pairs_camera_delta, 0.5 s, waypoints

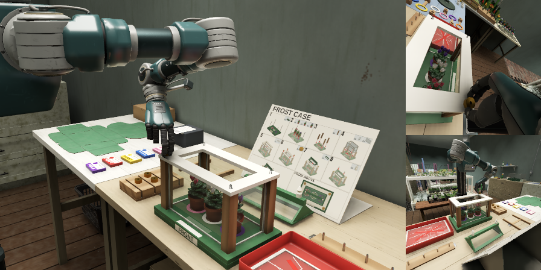R -106 41 1024, 0 95 31, 25 30 -92, 18, tips 15 30 124, 24 64 126, 6 62 125, -10 41 57, -22 41 52. Base. Camera 565, 1 -95 -30

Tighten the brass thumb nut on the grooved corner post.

position x=+0 y=+2 z=-2 rotation rx=-0.1 ry=+62.8 rz=+20.7 grip=-15 thumb thumb_x=+0 thumb_y=+10 thumb_z=-3 index index_x=-1 index_y=-6 index_z=-1 middle middle_x=+0 middle_y=-4 middle_z=-2 ring ring_x=+0 ring_y=+2 ring_z=-1 little little_x=+0 little_y=+0 little_z=+0 | base forward=+0 left=+0 turn_left=+0.0
